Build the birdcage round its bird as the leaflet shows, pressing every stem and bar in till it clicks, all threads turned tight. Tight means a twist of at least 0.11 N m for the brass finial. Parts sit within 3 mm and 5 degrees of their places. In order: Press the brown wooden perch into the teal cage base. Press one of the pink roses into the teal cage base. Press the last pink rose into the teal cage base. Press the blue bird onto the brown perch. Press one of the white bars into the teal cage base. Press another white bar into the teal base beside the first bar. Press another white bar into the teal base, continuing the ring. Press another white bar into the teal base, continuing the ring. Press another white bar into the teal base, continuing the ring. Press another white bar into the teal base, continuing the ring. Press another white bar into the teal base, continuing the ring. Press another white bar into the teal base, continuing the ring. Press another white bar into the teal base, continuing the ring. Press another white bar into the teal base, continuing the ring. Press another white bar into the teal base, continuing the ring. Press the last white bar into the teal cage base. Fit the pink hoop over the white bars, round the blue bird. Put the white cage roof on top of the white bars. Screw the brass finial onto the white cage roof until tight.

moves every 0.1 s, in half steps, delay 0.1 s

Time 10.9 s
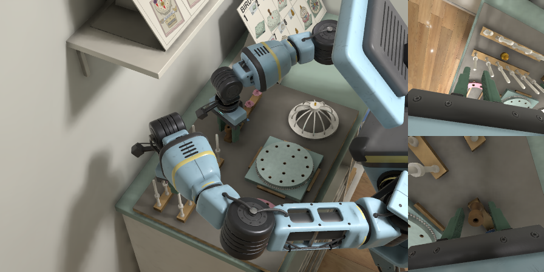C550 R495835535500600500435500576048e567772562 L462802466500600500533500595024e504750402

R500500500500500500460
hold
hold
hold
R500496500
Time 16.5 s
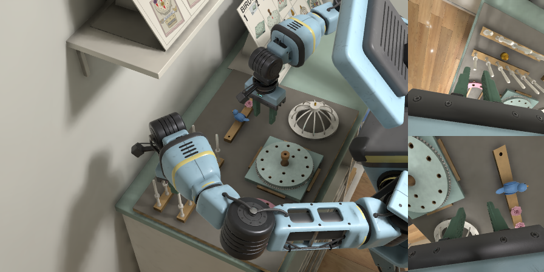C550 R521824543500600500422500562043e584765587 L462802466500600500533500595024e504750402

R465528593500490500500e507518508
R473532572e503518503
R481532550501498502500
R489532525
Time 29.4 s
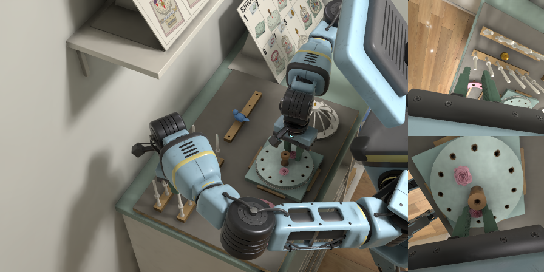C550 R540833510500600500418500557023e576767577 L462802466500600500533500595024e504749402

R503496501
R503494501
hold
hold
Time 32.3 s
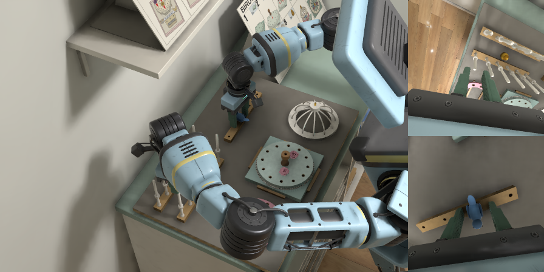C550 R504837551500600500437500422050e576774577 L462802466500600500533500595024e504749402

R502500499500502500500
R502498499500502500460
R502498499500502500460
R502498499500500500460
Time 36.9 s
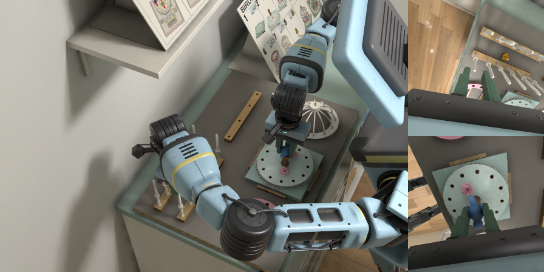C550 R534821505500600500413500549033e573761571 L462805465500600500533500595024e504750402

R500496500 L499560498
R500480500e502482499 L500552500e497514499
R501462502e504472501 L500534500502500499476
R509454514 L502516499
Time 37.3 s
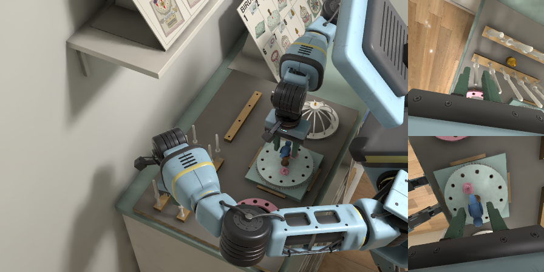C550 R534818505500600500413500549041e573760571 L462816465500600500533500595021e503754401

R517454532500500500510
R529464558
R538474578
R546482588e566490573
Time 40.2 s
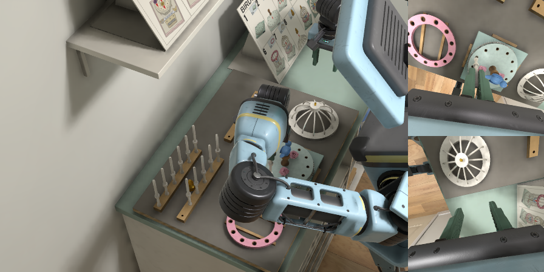C550 R569803571500600500413500549051e634759611 L523808492500600500533500595006e505741418

L499522503
L498520501
L500518500
L500516500
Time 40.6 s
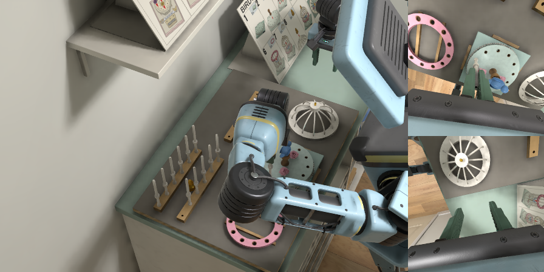C550 R569803571500600500413500549051e634759611 L523812493501600500533500595006e504744420

L500518500
L500522500
L500520500500500500500
L500516500
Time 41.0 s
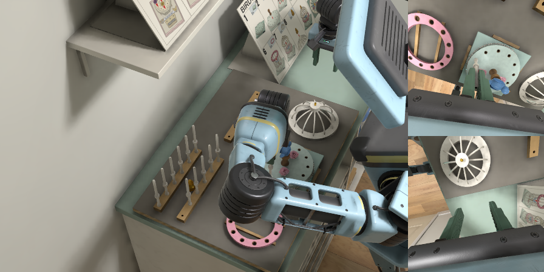C550 R569803571500600500413500549051e634759611 L523813493500600500533500595006e504744420

L500506500
L500498500
L500496500
hold
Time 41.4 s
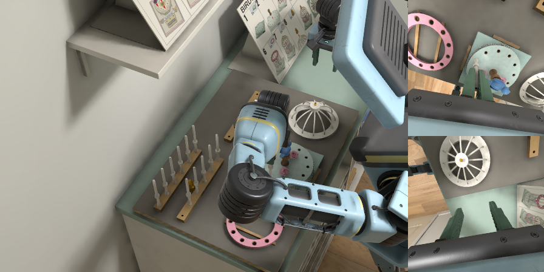C550 R569804571500600500413500549051e634759611 L523813493500600500533500595006e504744420

hold
L500498500500500500511
hold
hold
L500496500
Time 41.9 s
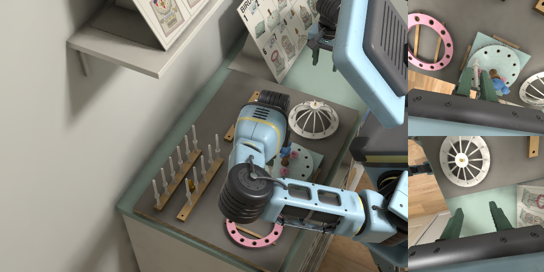C550 R569803571500600500413500549051e634759611 L523813493500600500533500594017e504744420

L498478501
L498456501e509474495
L491430499e513464489
L478414497500500500507e513468483
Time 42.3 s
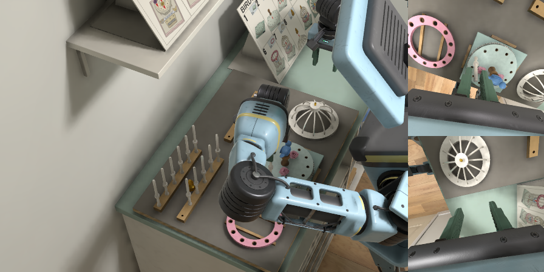C550 R569803571500600500413500549051e634759611 L522806493500600500533500594017e505742419

L449426487e509482476
L422450479e505494469
R498500501 L403476473
L396492471
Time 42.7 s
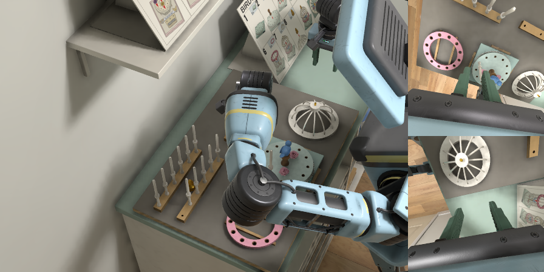C550 R569804571500600500413500549051e634759611 L510792489500600501533499594024e507737413

L395502469
L395508467
L396514464e494520487
L398522464e494518494
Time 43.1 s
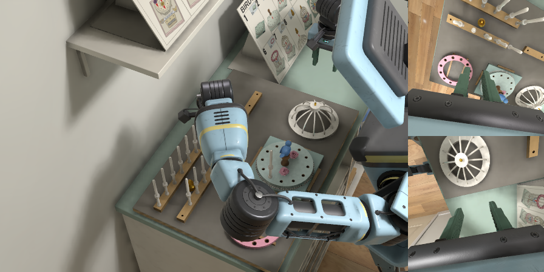C550 R569803571500600500413500549051e634760611 L487793482501600501533499594024e505742408

L407536465e492526494
L421554469e489532499
L447578479e489536499
L472590490e490536501
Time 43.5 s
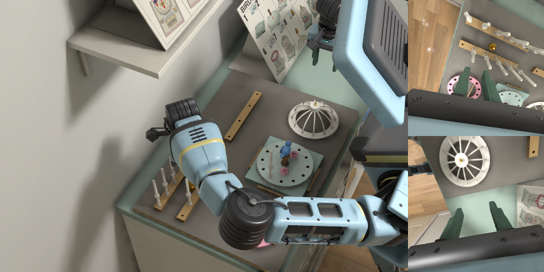C550 R569804571500600500413500549051e634759611 L469802475501600501533499594024e504748407

L491578497
L498556501
L501528502
hold
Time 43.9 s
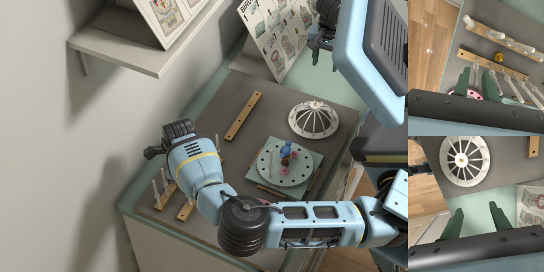C550 R569804571500600500413500549051e634759611 L466817474500600500533500595024e502754407

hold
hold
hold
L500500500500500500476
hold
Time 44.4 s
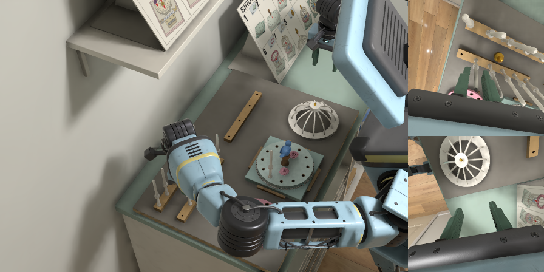C550 R569804571500600500413500549051e634759611 L466817474500600500533499595022e502755407

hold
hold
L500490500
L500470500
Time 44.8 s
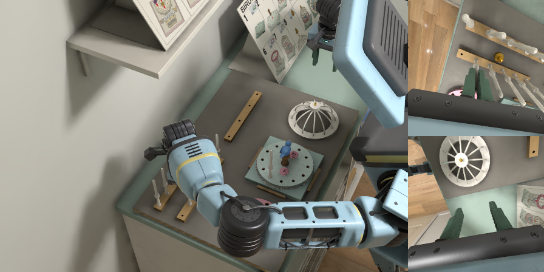C550 R569804571500600500413500549051e634759611 L466817474500600500533500595006e502755407

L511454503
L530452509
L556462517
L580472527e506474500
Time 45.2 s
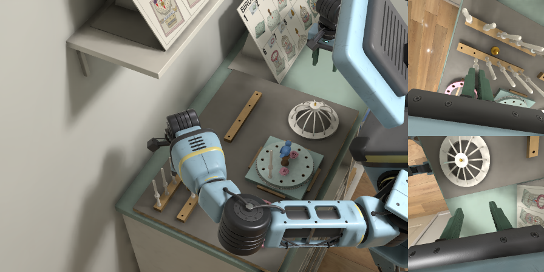C550 R569804571500600500413500549051e634759611 L471808476500600501533499595007e503752406

L595484534e505476509
L598492542e502482520
L595500547e500488532
L593500552e501482542
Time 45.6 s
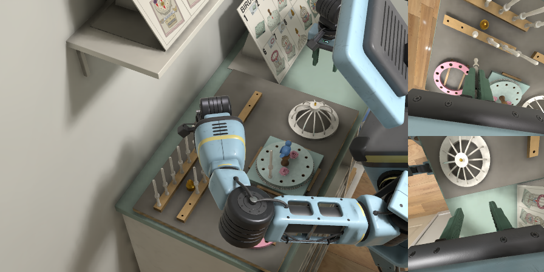C550 R569804571500600500413500549051e634760611 L491805484500600500533500595006e504747407

L591502554
L589502555
L581504549
L567502539
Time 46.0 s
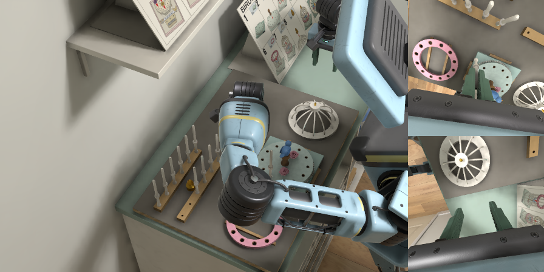C550 R569804571500600500413500549051e634759611 L510806495500600500533500595006e504744418

L545508523
L522516510e503496516
L507516502e501502508
Le501500502
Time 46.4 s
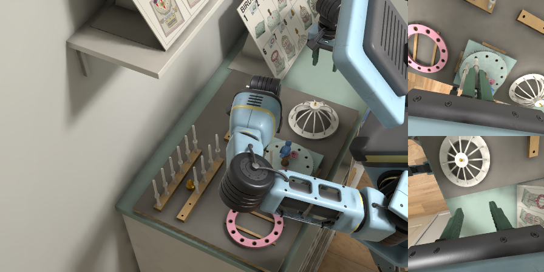C550 R569804571500600500413500549051e634759611 L518808500500600500533500595006e505743425

L500502500
hold
hold
L500508500
L500516500
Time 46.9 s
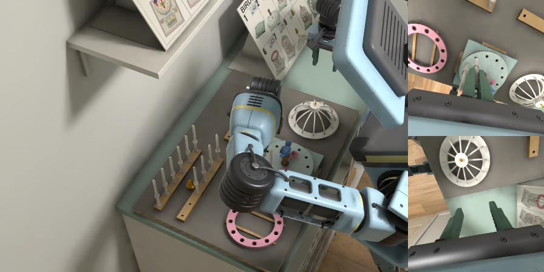C550 R569803571500600500413500549051e634759611 L518808500500600500533500595006e505743425

L500520500
L498518501
L500516500
L500516500
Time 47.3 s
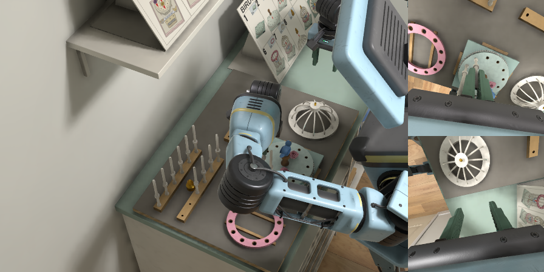C550 R569804571500600500413500549051e634759611 L518812500500600500533500594006e504745426

L500514500
L500518500
hold
L500514500
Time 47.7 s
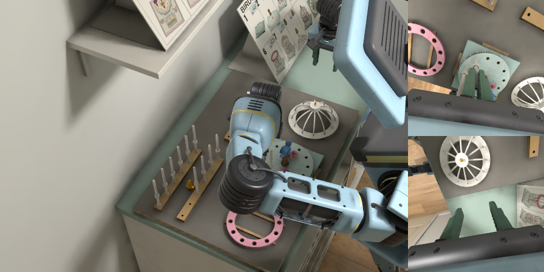C550 R569803571500600500413500549051e634759611 L518813500500600500533500595006e504745426

L500506500
L500498500
L500496500
hold
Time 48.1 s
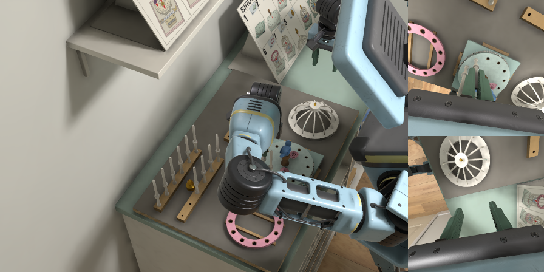C550 R568804571500600500413500549051e634760611 L518813500500600500533500594006e504746426

hold
L500498500500500500511
hold
hold
L500496500
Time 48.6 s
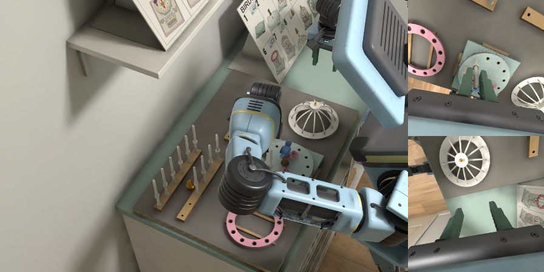C550 R569803571500600500413500549051e634759611 L518813500500600500533500594017e504746426

L500478500
L498454501
L489426497e511466488
L476412491500500500507e513462481
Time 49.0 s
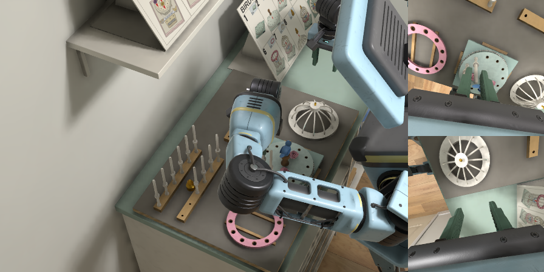C550 R568804571500600500413500549051e634759611 L518808500500600500533500594017e504744425

L450426481e508476474
L421454469e502496466
L402480464e496510468
L393498463e493518471
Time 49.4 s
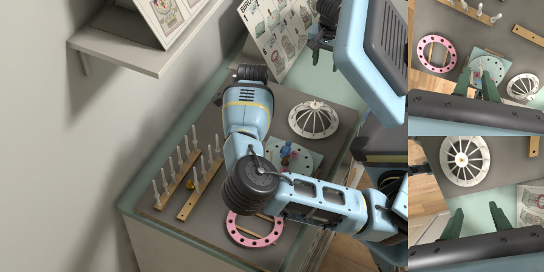C550 R569804571500600500413500549051e634760611 L508793496500600501533499594024e506739419

L391512464498500501500e491524480
L394522465e491526486
L402534469e491530490
L411552472e491530497
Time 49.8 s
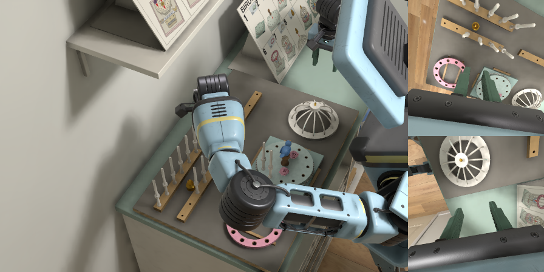C550 R569804571500600500413500549051e634760611 L485794488501600500533500594024e504743414

L439576482
L470590493
L491580497
L498558501
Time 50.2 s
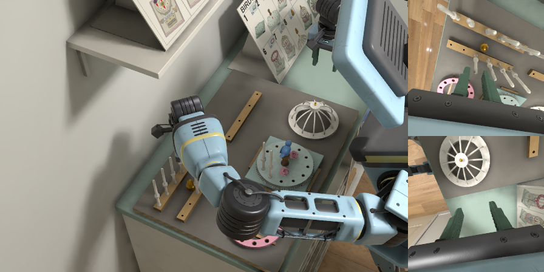C550 R569804571500600500413500549051e634760611 L472809484501600500533500594024e502751414

L503530501
hold
L500500500
hold
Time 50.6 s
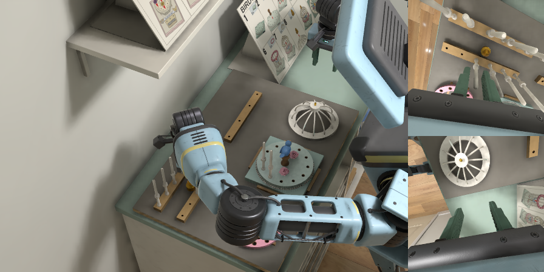C550 R569803571500600500413500549051e634760611 L472817484500600500533500594024e501755413

hold
hold
L498500501500500500476
hold
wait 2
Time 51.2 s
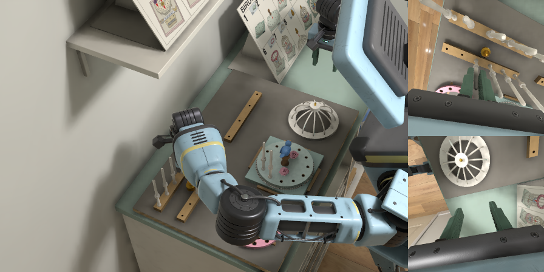C550 R569804571500600500413500549051e634760611 L471817484500600500533500594007e501755414

L500496500
L500482500
L502464499
L518456503e507472496
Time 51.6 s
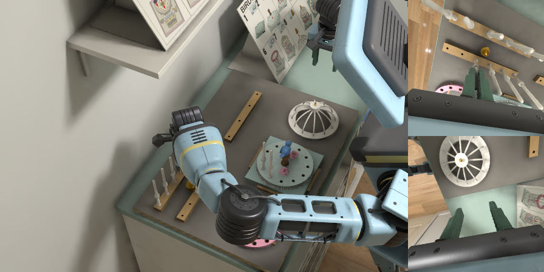C550 R568804571500600500413500549051e634760611 L471815484500600500533500594006e501755413

L536456507
L561462520
L579472535
L587484547
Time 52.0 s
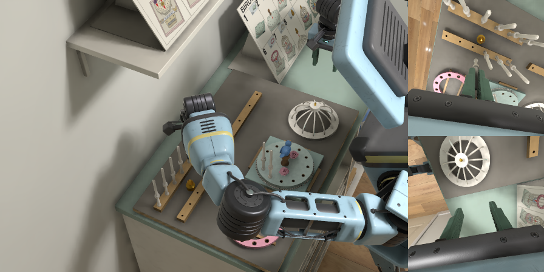C550 R569803571500600500413500549051e634760611 L481806487500600500533500594006e503749413

L587492554e504482539
L584496557e506480544
L582500558e507484554
L583506555e507492553
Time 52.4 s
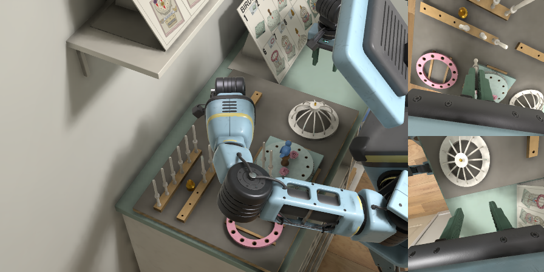C550 R569803571500600500413500549051e634759611 L499804498500600500533501594006e503745421

L583508549e508492552
L572506533e508492537
L555506520e506494525
L530512509
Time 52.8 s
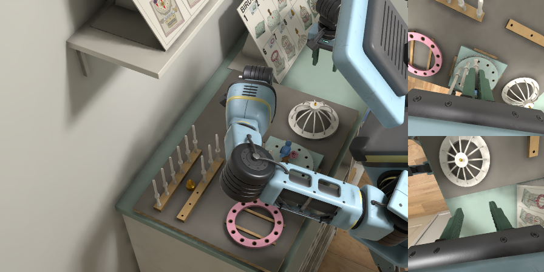C550 R569804571500600500413500549051e634759611 L515806507500600499533501594006e505743431

L513518502
L503516501
hold
L500500500
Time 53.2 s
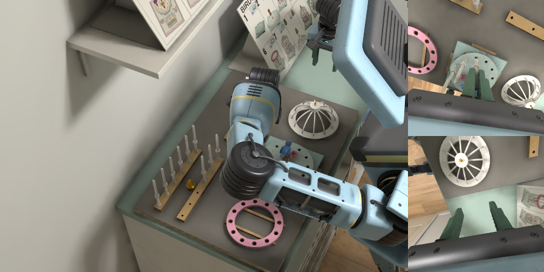C550 R568804571500600500413500549051e634759611 L518809508500600500533500594006e505744434

hold
L500500500502500499500
hold
L498504501
L498510501
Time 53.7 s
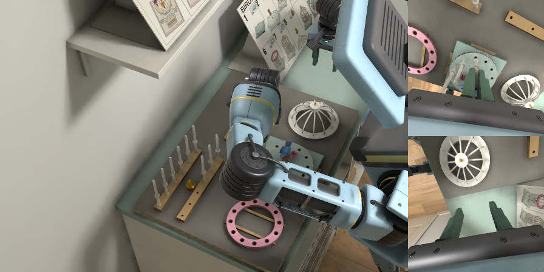C550 R569804571500600500413500549051e634759611 L518809508500600501533499594006e505744433

L498516501
L498518501
L497518499
L500518500
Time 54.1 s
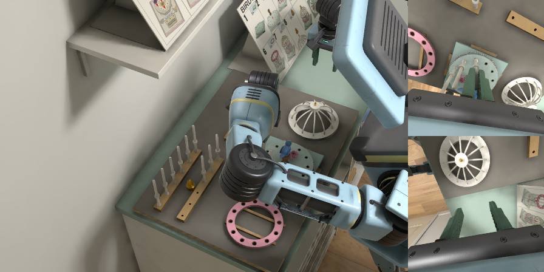C550 R569804571500600500413500549051e634759611 L518812508500600500533500594006e505746434

L500516500
L500516500
L500518500
hold
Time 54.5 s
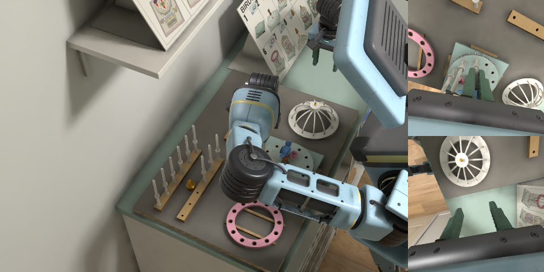C550 R569803571500600500413500549051e634759611 L518813508500600500533500594006e504747434

L500510500
L500502500
L500496500
hold
hold
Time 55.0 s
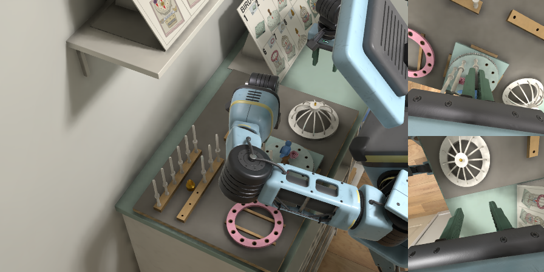C550 R569804571500600500413500549051e634759611 L518813508500600500533500594006e504747434

L500498500500500500511
hold
hold
L500496500
